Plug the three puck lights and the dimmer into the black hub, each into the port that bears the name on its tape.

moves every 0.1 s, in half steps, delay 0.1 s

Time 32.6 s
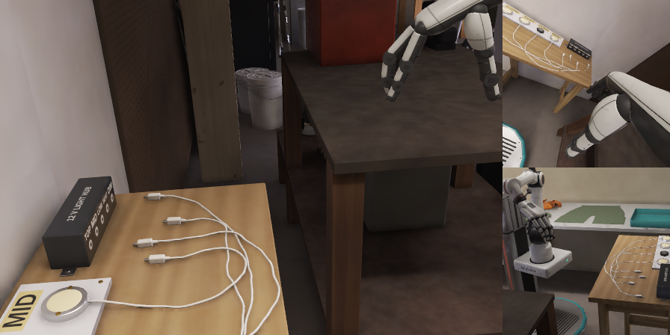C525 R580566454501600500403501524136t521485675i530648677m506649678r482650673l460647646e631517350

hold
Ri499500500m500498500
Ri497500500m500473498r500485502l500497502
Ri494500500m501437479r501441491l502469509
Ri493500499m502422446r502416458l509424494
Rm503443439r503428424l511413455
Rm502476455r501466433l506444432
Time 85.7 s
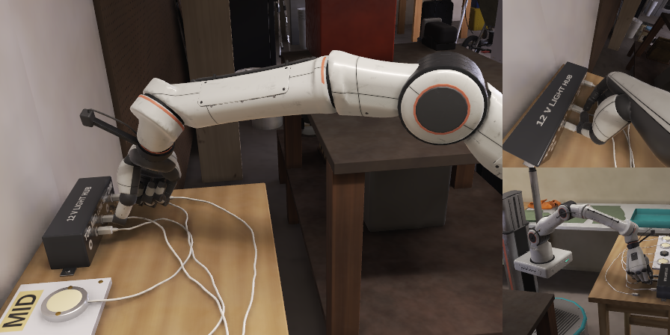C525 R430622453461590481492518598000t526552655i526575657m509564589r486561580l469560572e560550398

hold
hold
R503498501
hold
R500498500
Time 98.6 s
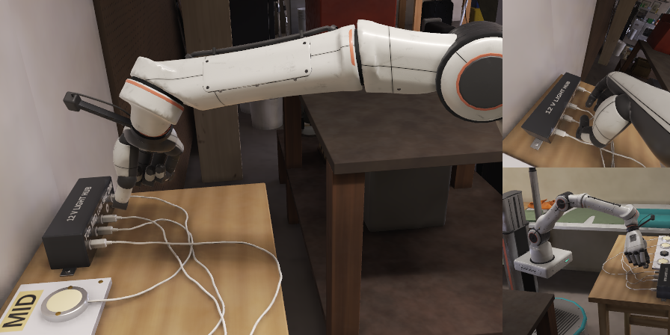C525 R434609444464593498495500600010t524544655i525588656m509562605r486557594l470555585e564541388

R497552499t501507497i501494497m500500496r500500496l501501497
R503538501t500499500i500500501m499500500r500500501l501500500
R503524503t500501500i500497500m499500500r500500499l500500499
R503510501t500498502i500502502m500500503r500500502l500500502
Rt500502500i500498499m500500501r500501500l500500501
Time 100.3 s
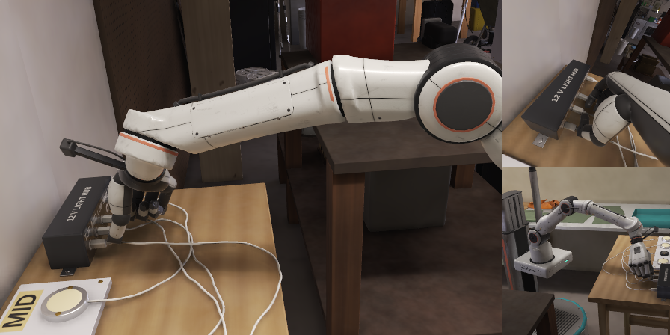C525 R430622443463593498495500600005t525547655i525586657m509561606r486557594l470555585e560546388

R502500499
Rt500503500i500497500
Rt500505500i500494500
hold
Rt500504499i501494499
Rt500499499i501494499
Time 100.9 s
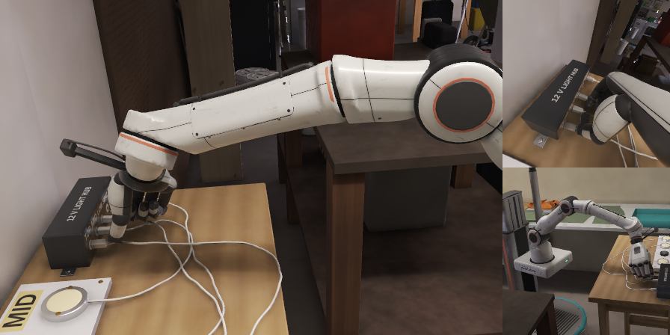C525 R430622443463593498495500600000t525550655i526581657m509561605r486557594l470555585e560546388

Ri501494500
R503498501
Ri500499500
Rt500504499i500497498m500500499r500500499l500500499
Rt501508498i501494496m500500496r500500496l501501496
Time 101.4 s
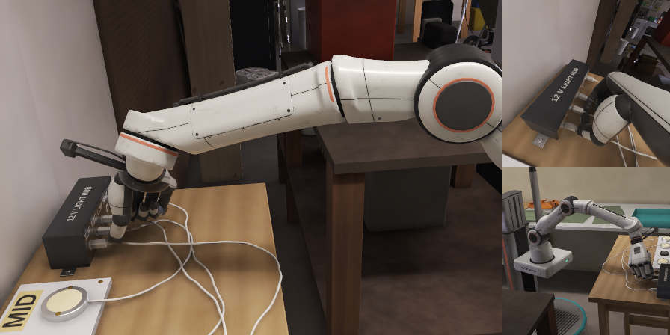C525 R430622443463593498495500600000t525549654i526576657m509561605r486557594l470555585e560546388

Rt501512496i502491495m500499495
Rt501509497i502493496m500500495r500500496l501501496
Rt500506498i501495497m500500495r500500496l501501496
Rt500507498i500494497m500500495r500500496
Rt500508497i500493496m500500496r500501496l500501497
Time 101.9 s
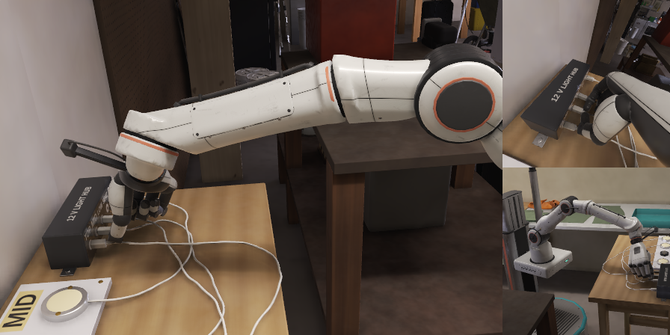C525 R430622443463593498495500600000t524551655i526576657m509561597r486557587l470557578e560546388

Rt501506498i501494497m500500496r500501496l500501497
R500498500m500500496r500501496l500501497
R497496499m500500496r499501496l500501497
R492494496t501507497m500501496l500501497
R486494497t501508497i501492496r499502498
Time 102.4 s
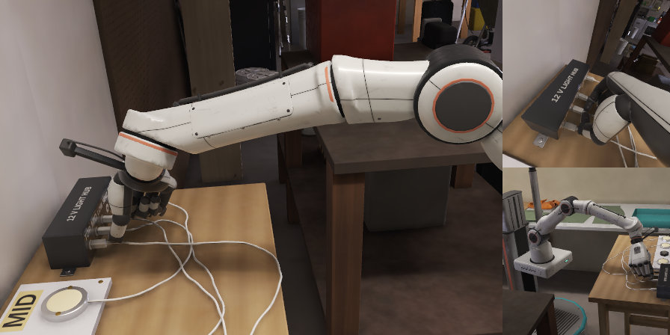C525 R430622443463593498495500600000t524551655i526576658m509562591r486558581l469559574e560546388

R485496495t502509496i502491495m500502498r500502498
R488496496t502510496i502490495
R487498499t502511495i502489494r500502499
R488500502t503512494i503488493
R494500502
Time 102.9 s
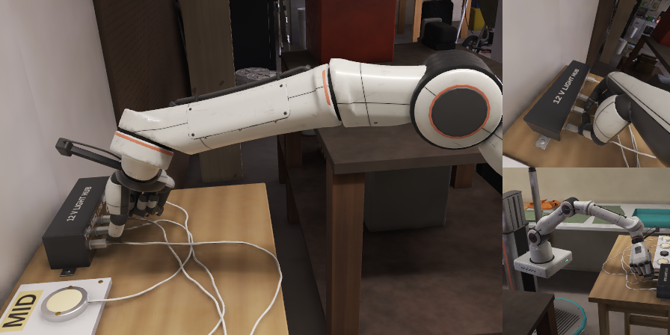C525 R429622443462593499496500600000t523551655i526576658m509564589r486561580l469559572e559548388

R503500501
R506502500
R509502501
hold
hold
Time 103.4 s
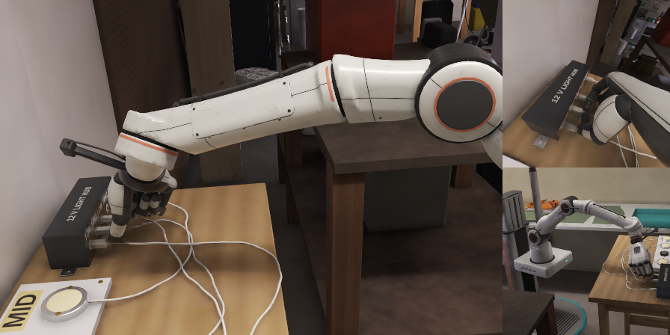C525 R430622443462593499495499600000t524551655i529575657m509564589r486561580l469559572e560545388

hold
hold
R497500499t501509496i500492495m500500501r500500501l500500501
R493500498t500498500i499503497m500499507r500498506l501497503
R496500500t500488499i498517499m499498512r500496512l501499506
R500498500t500484501i497524500m499501511r500498507l501498507
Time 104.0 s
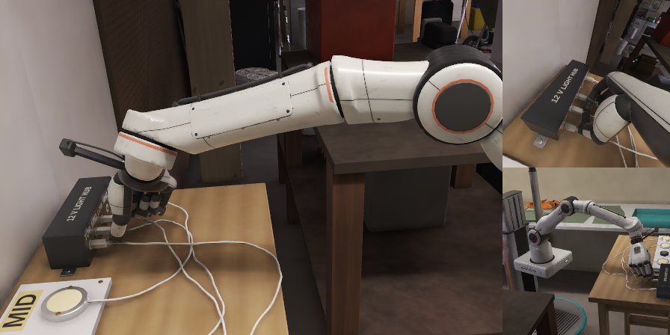C525 R430622443463593498495500600000t523551654i528576655m509563593r486560583l469557574e560546388

R506496500t500482502i496523502m499500509l500499505
R513494500t500490502i496517501m500500505r500500503l500499502
R515484501t500495500i496511500r500500503l500500502
R514470503i497507500l501500502
R522454507t500500499i499500500m500500501r500499502l501500502
